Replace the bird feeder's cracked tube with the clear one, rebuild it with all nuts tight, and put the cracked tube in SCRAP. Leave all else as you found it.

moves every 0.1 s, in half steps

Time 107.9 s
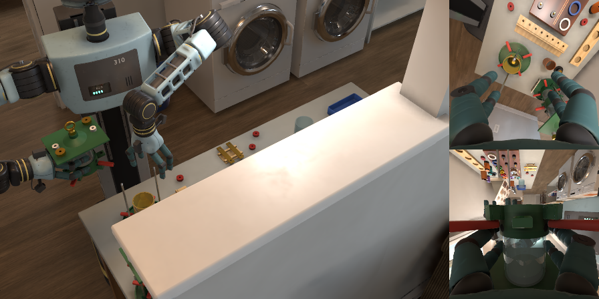C545 R395746492582521553445500584070t518458631i519544631m481539631r481461631e295727514 L442763497501600500587499451083t519550631i519450631m481451631r481550631e489691557

R407470486i504479498m504482498r504517498 L420522513
R431476491i504479498m504482498r504517498 L443530509
R460484496i504479498m504482498r504517498 L470528506
Ri504479498m504482498r504517498 L489520504
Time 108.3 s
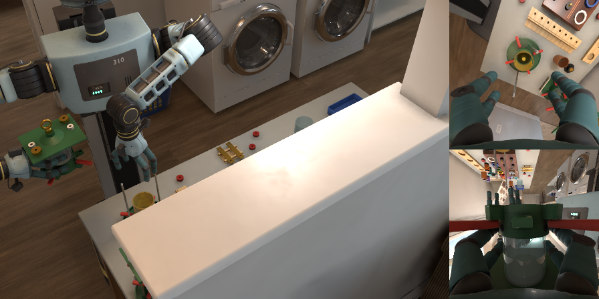C545 R383743490582521554445500584070t518458631i519544631m481539631r481461631e291729520 L432768498500600500587500451083t519550631i519450631m481451631r481550631e483692553

Ri504479498m504482498r504517498
Ri504479498m504482498r504517498
Ri504479498m504482498r504517498
Ri504479498m504482498r504517498
R500498502i504479498m504482498r504517498
Ri504479498m504482498r504517498
